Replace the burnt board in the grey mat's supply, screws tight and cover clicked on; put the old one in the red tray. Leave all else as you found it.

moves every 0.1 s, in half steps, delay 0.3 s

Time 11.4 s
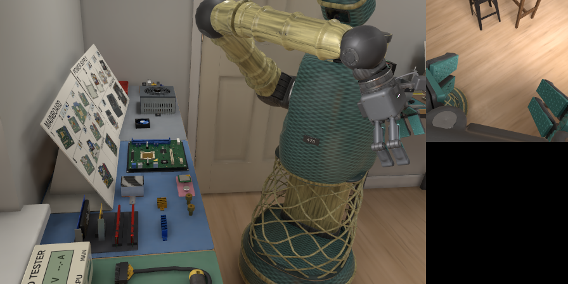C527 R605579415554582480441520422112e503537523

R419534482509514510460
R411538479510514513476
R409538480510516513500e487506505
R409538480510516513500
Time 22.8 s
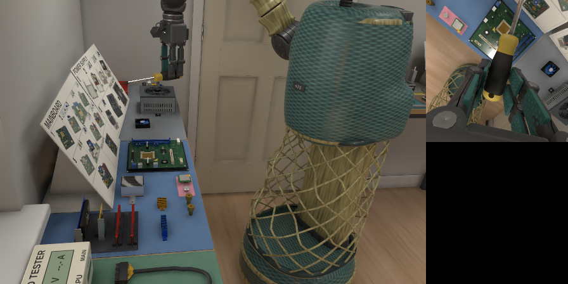C527 R471580535500600500443500582032e497472640

B466501456
B459502447
R503498497 B455502439
B454502437
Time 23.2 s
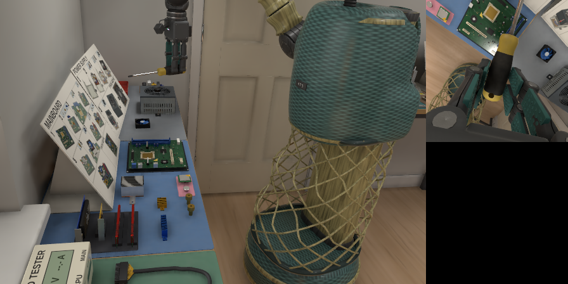C527 R474580554500600500452500588032e507472654

B456502438
B460501444
B466501454
B476500466
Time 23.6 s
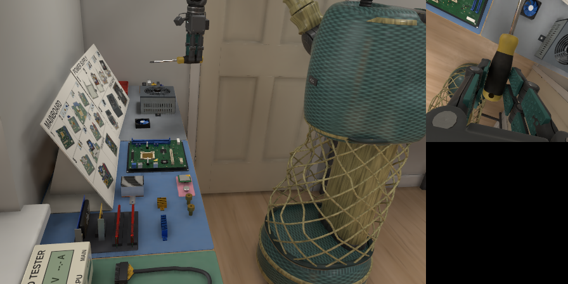C527 R488580593500600500470500595032e539472683

B486500482
R493504495
R494502493
hold
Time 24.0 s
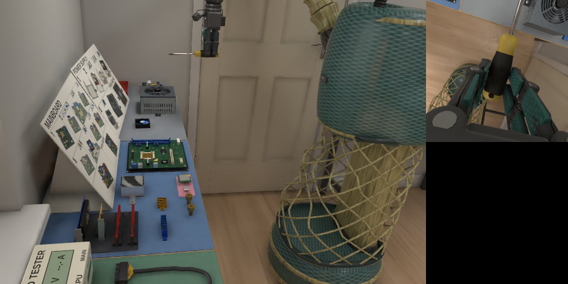C527 R502579616499600500482500598032e567472702

hold
hold
hold
hold
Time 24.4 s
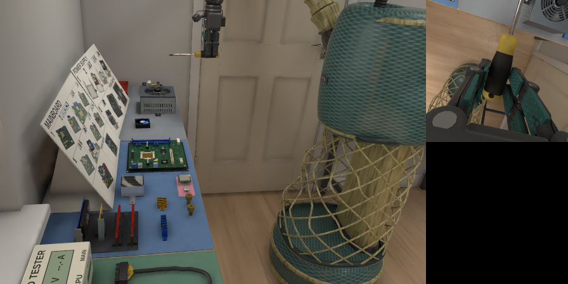C527 R502580616500600500482500598032e569472702

hold
hold
R485526500
R470554501
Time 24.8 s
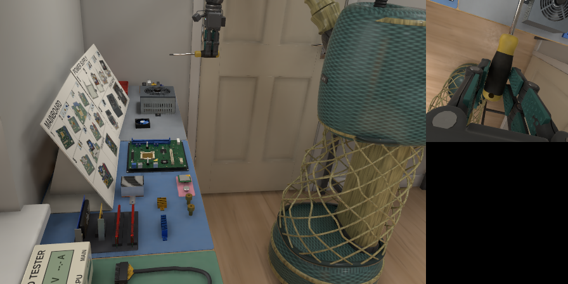C527 R502580617500600500483500598032e569472702

R457576500e449534481
R452584502e443542481
R449588503e442544478
R449588503e444546477
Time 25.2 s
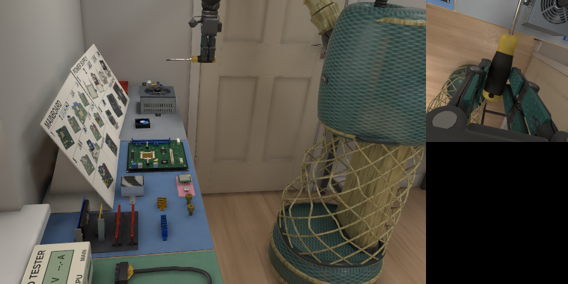C527 R497588617500600500483500598032e566474700

R450588501e445548475
R452586502499498502500e449548477
R458574502e456544480
R467556502e467536485
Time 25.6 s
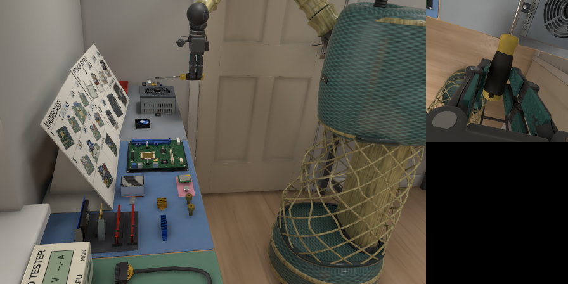C527 R486607617501600500483500598032e553484696

R483530499e482518491
Re495504496
hold
hold
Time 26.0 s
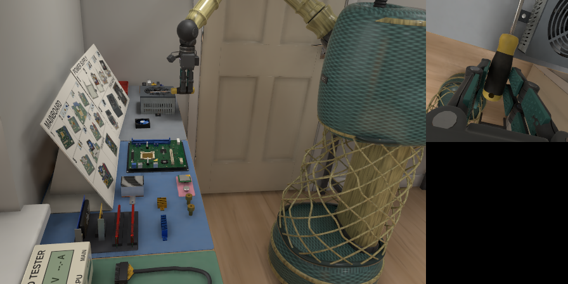C527 R478622618501600500482500598032e543494691

hold
hold
R496518494500502500500
R491540490500504500500
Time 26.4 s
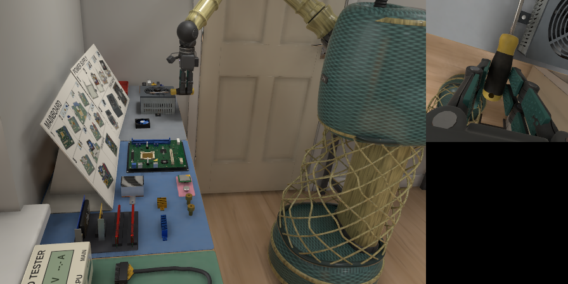C527 R478622617500600500482500598032e542494691

R491564490e471532475
R494578493501502503500e468538478
R499580497
R501572498
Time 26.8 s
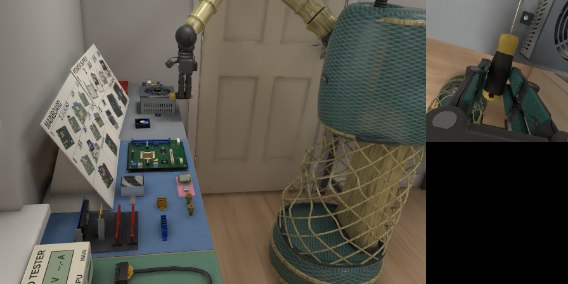C527 R476628616501600500484500599032e540497688

R501556498
R500538500
R502526501
R503522499500500500516
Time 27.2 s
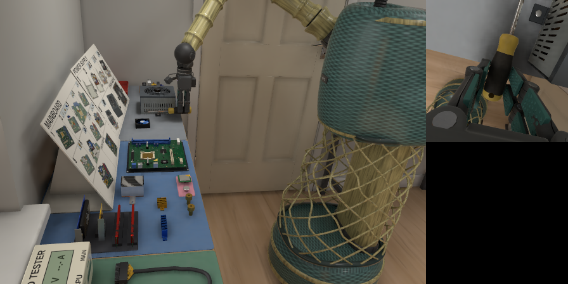C527 R476645615500600500484500599032e533505683

hold
R500508500
hold
hold
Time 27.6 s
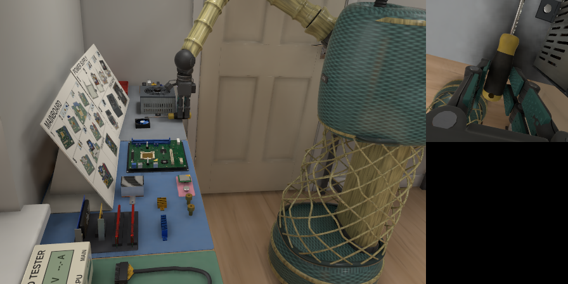C527 R476651615500600500484500599040e531508681

hold
hold
R500470500e510490517
R501438498
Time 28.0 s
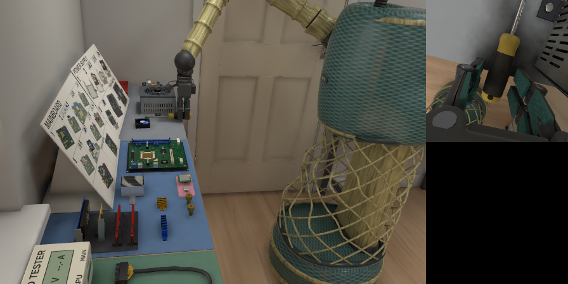C527 R476651616500600500484500599048e530509680

R501412498
R501402498500498500500e534454527
R495398502
R487400510499498497504
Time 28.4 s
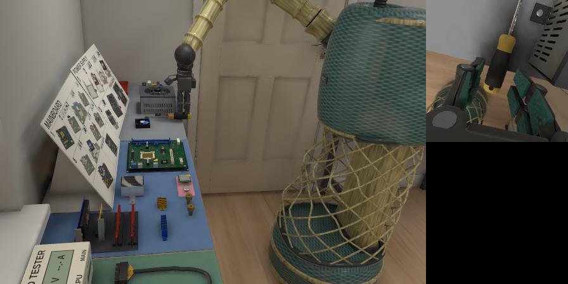C527 R476642616500600500484500599048e533506683

R464424529
R440450547e505510535
R422474559500500500500e495526534
R420488564e489532526
